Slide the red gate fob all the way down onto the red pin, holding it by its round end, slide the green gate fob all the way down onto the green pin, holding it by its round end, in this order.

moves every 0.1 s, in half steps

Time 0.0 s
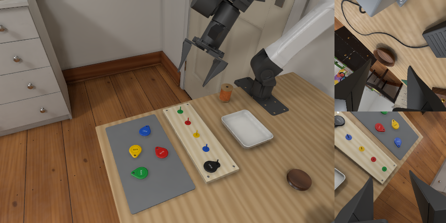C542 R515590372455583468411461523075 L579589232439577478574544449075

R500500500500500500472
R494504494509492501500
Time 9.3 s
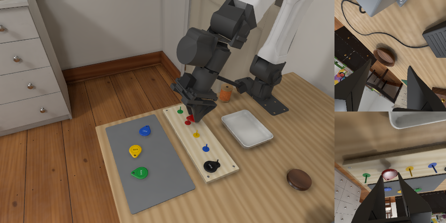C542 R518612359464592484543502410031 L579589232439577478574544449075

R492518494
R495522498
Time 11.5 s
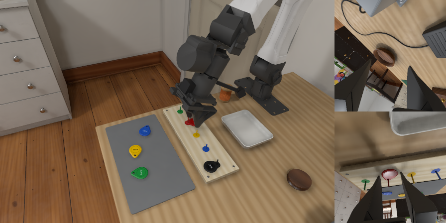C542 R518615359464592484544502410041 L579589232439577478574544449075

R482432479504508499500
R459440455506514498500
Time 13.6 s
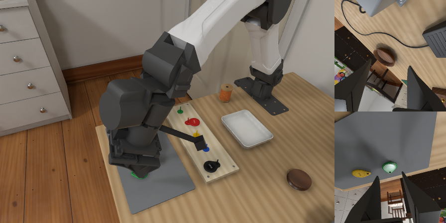C542 R484614320458590491524502403047 L579589232439577478574544449075

R491530493
R494522494498500501500
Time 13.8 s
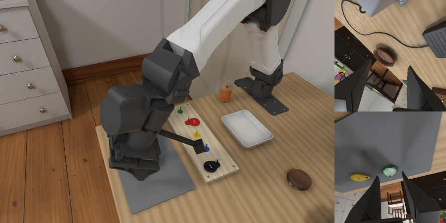C542 R484616320458590491524502403047 L579589232439577478574544449075

R496516495
R497512497
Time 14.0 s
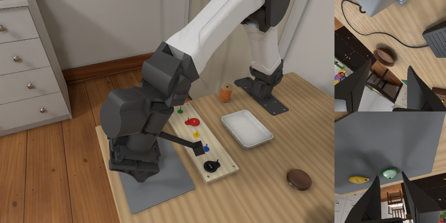C542 R483617320458590491524502403047 L579589232439577478574544449075

R499510498
hold
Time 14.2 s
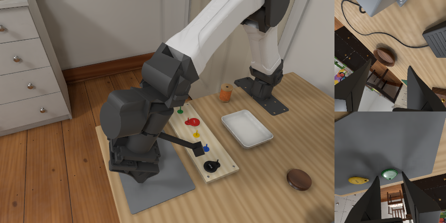C542 R483618320458590491524502403047 L579589232439577478574544449075

hold
R499506498500500500497
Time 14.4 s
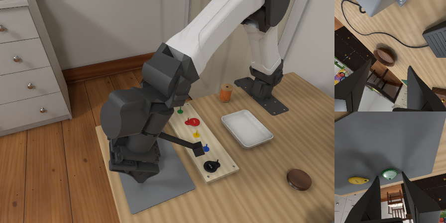C542 R483618320458590491524502403046 L579589232439577478574544449075

hold
R499506498500500500497
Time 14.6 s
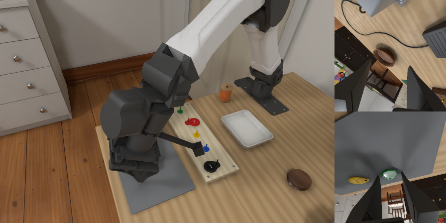C542 R483618320458590491524502403041 L579589232439577478574544449075

hold
R499506498499500498497
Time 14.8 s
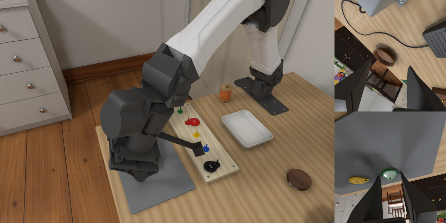C542 R483618320458590491524502403038 L579589232439577478574544449075

hold
R499506498499500498497
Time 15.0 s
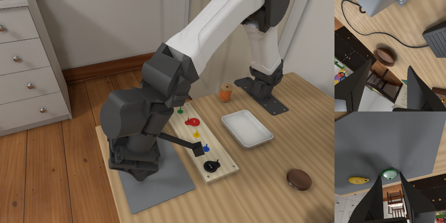C542 R483618320458590491524502403036 L579589232439577478574544449075

R501506497
R501506497500500500497
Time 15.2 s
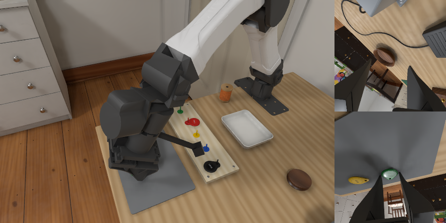C542 R483618320458590491524502403033 L579589232439577478574544449075

hold
R499506498500500500497
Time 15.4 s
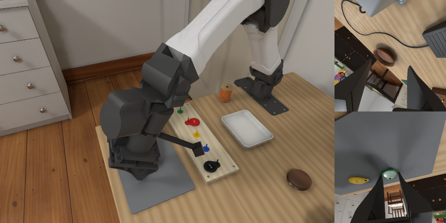C542 R483618320458590491524502403031 L579589232439577478574544449075

hold
R500506500499502498497
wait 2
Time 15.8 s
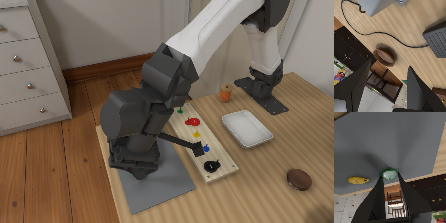C542 R483618320458590491524502403031 L579589232439577478574544449075

R508478506501498497490
R517450517502494495490
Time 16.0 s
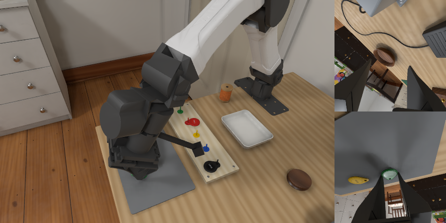C542 R483618320458590491524502403030 L579589232439577478574544449075

R529424534502490495490
R540412554501486496500
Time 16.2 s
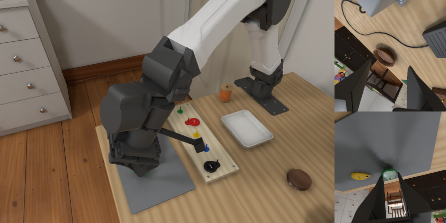C542 R484613321458590491525502403030 L579589232439577478574544449075

R553434577497484499500
R561464595497482499500
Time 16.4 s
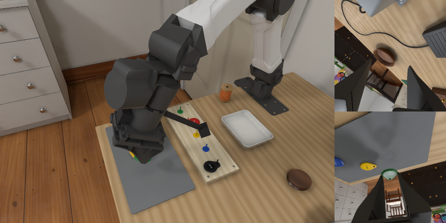C542 R486606326457590489527501404030 L579589232439577478574544449075

R568486607496480499500
R564496607494478502500
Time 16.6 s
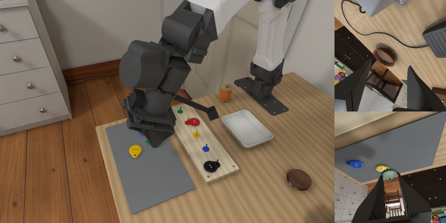C542 R493605335460591489529501404030 L579589232439577478574544449075

R563498611494478502500
R566498612496478501500
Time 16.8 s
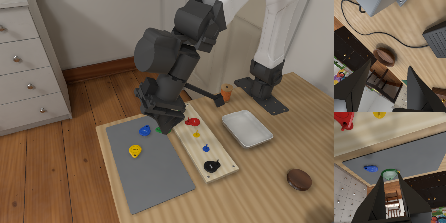C542 R498605345460591487532500405030 L579589232439577478574544449075

R566498612498478501500
R564498609498478501500
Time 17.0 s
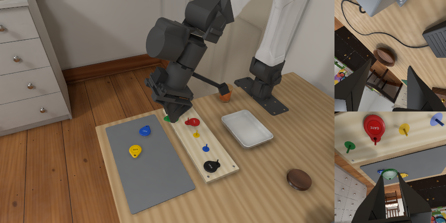C542 R503605354461591486535500406030 L579589232439577478574544449075

R555504595498478501500
R543508578499482503500
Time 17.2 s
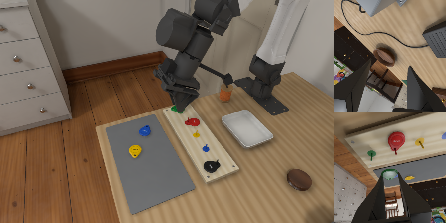C542 R508605363461591485537500407030 L579589232439577478574544449075

R530516555
R520520533
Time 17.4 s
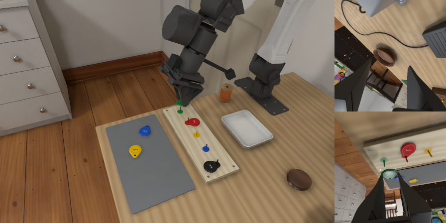C542 R511606369462591484539500408030 L579589232439577478574544449075

R510518516499492503500
R501510504
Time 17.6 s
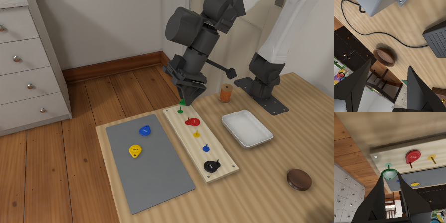C542 R513608371463591484541501409030 L579589232439577478574544449075

hold
hold
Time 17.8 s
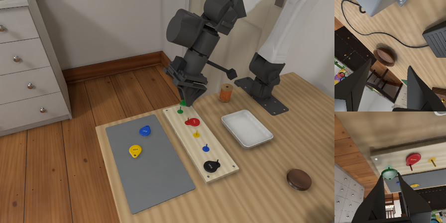C542 R513609371462591484541501409030 L579589232439577478574544449075

hold
hold
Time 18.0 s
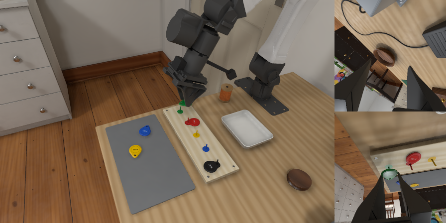C542 R513609371462591483542501409030 L579589232439577478574544449075

R497506497498498501500
R496512495
R497514497
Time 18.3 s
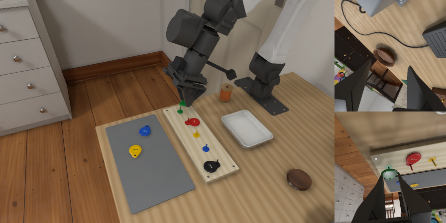C542 R513609371462591483542501409030 L579589232439577478574544449075

hold
R496506495
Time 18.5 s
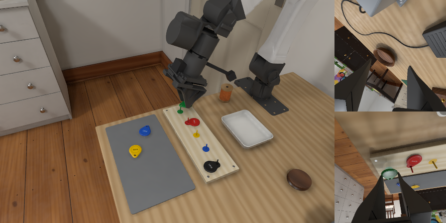C542 R513610371463591483542500409030 L579589232439577478574544449075

hold
hold
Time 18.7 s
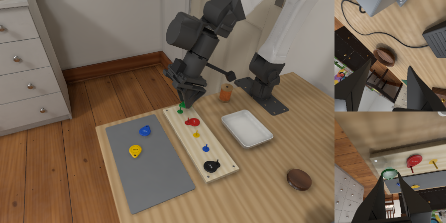C542 R513611371462591483542501409030 L579589232439577478574544449075

hold
R494500496
R494500494
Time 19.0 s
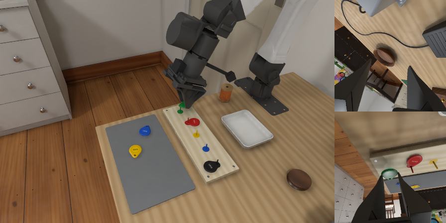C542 R513611371462591483542501409030 L579589232439577478574544449075

R494502494
R494504496
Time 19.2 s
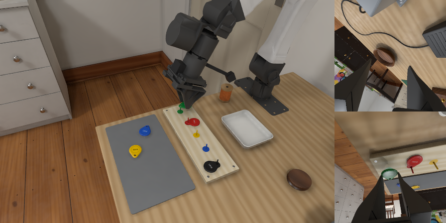C542 R513611371463591483542500409030 L579589232439577478574544449075

R495506498498500501500
R497506497
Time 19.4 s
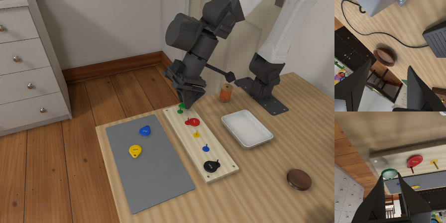C542 R512611371462591483542500409030 L579589232439577478574544449075

R499506496
R499504496
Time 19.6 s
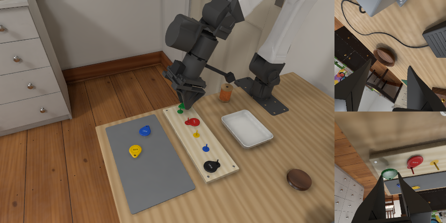C542 R512612371463591483542500409030 L579589232439577478574544449075

hold
hold
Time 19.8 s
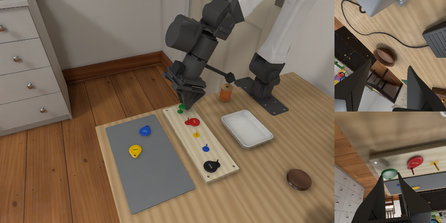C542 R512612371463591483542500409030 L579589232439577478574544449075

R494506496
R492512494497500503500
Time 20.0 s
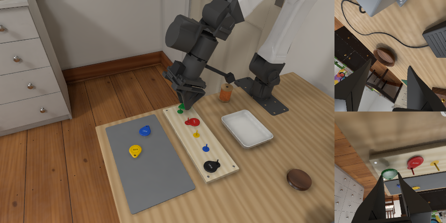C542 R512612371463591483542500409030 L579589232439577478574544449075

R492520494
R494522496
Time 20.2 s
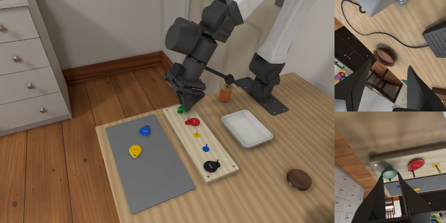C542 R512614371463591483542500409030 L579589232439577478574544449075

R496520495499500503500
R496516495498500501500
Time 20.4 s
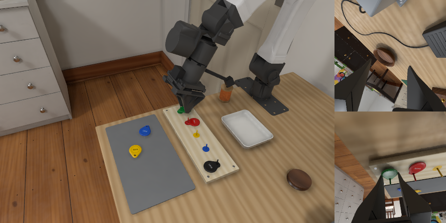C542 R513615371463591483542500409030 L579589232439577478574544449075

hold
R497506497498500501500
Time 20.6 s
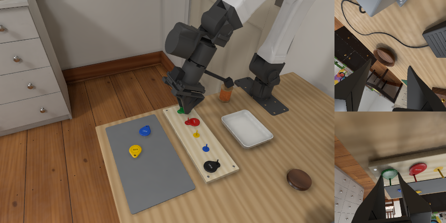C542 R512616371463591483542500409030 L579589232439577478574544449075

hold
hold
R500500500500500500500
hold
hold
hold
R500500500
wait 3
R500500500500500500511
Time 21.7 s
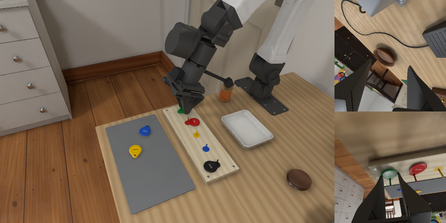C542 R512616371463591483542501409030 L579589232439577478574544449075

hold
hold
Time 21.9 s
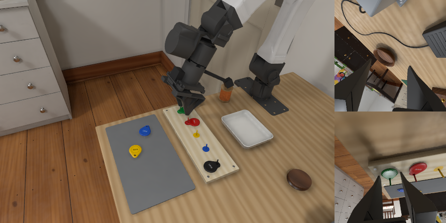C542 R512616371463591483542501409041 L579589232439577478574544449075

hold
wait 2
R507474502499500498500
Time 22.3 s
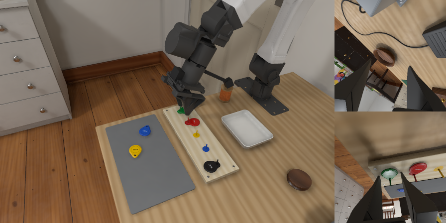C542 R512616371463591483542501409041 L579589232439577478574544449075

R514446504501498496519
R527418510
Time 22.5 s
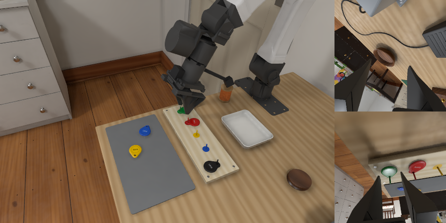C542 R512613371462591483542501409048 L579589232439577478574544449075

R542406517
R552418522
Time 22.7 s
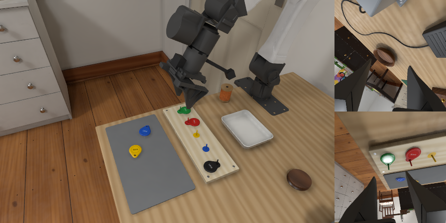C542 R512605371459589482542501409060 L579589232439577478574544449075

R552436520503498490500
R544464516
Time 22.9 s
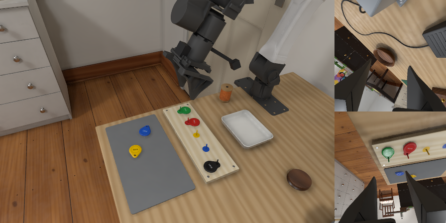C542 R514599372459590482542501409060 L579589232439577478574544449075

hold
hold
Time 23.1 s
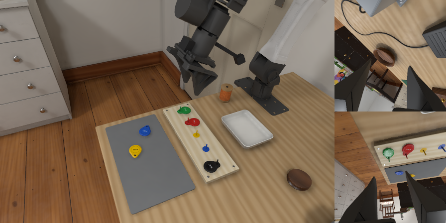C542 R516597373461590483542501409060 L579589232439577478574544449075

hold
hold
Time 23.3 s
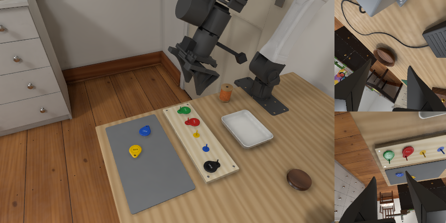C542 R517597374462591483542501409060 L579589232439577478574544449075

hold
hold
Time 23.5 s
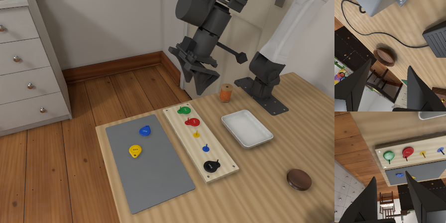C542 R518597374462591483542501409060 L579589232439577478574544449075

hold
hold
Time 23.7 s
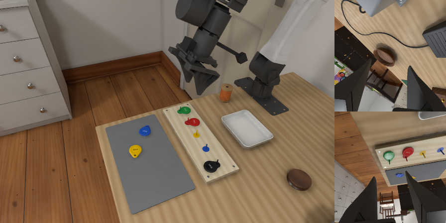C542 R518597374462591483542501409060 L579589232439577478574544449075

hold
hold
